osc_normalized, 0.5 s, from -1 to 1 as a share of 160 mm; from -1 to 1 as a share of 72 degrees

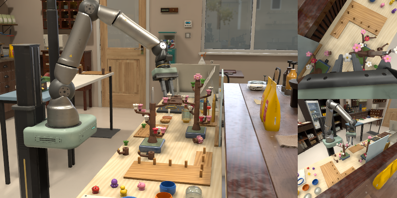R 518 90 245, 26 -36 -90, -81 -59 0, 25. Camera 740 -1422 526, -20 96 -19, 98 20 0

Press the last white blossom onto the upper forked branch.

[-0.003, 0.000, -0.080, 0.000, 0.000, 0.000, 0.73]
